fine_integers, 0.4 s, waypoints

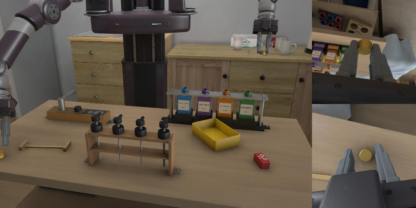R 655 -397 49, 52 10 -85, 18 -98 -1, 39. L 187 517 213, 39 -11 -91, 26 96 0, 24. Base. Camera 1367 83 453, -93 -2 -38, -1 100 -2
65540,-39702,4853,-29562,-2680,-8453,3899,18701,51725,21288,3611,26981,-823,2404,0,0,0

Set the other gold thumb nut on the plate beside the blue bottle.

65586,-39679,2265,-29558,-2670,-8452,3899,18707,51692,21315,3611,26977,-818,1812,-1,2,4
